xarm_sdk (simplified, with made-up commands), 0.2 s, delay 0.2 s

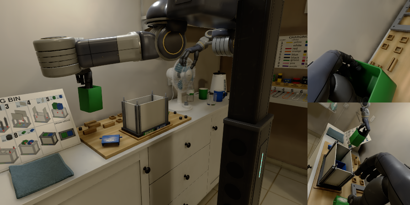R 341 -285 355, 10 29 -95, 30 90 31, 42, tips 15 18 124, 21 75 125, 4 75 125, -12 76 122, -28 78 110. L 532 259 268, 4 -4 -100, -87 50 -5, 39, tips 12 -10 125, 21 -84 127, 6 -44 74, -10 -40 66, -22 -39 59. Base. Camera -317 658 449, 69 -67 -27, -70 -71 -2
right.set_servo_cartesian([340.5, -285.2, 354.9, 162.0, 0.0, 161.7])
right.set_gripper_position(374)
right.move_thumb(14.8, 18.1, 124.4)
right.move_index(21.1, 75.4, 125.4)
right.move_middle(4.0, 75.4, 125.4)
right.move_ring(-12.4, 76.2, 121.5)
right.move_little(-27.6, 77.9, 109.6)
left.set_servo_cartesian([532.2, 259.3, 268.2, -177.0, -1.1, -119.9])
left.set_gripper_position(342)
left.move_thumb(12.5, -10.1, 125.1)
left.move_index(20.6, -84.0, 127.3)
left.move_middle(6.1, -43.5, 74.1)
left.move_ring(-9.7, -39.9, 65.8)
left.move_little(-21.5, -39.1, 59.3)
base.move(0.0, 0.0, 0.0)

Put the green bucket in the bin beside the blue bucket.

right.set_servo_cartesian([340.5, -285.4, 354.8, 162.0, 0.1, 161.7])
right.set_gripper_position(375)
right.move_thumb(14.5, 18.0, 124.5)
right.move_middle(4.0, 76.1, 125.5)
right.move_ring(-12.5, 76.0, 121.5)
right.move_little(-27.5, 77.8, 109.6)
left.set_servo_cartesian([530.1, 255.7, 365.7, -177.2, -1.5, -121.7])
left.set_gripper_position(572)
left.move_thumb(10.3, 6.9, 122.2)
left.move_index(21.6, -101.9, 124.2)
left.move_middle(6.1, -43.5, 73.8)
left.move_ring(-9.7, -39.9, 65.9)
left.move_little(-21.4, -39.1, 59.5)
base.move(0.1, -0.1, 0.0)
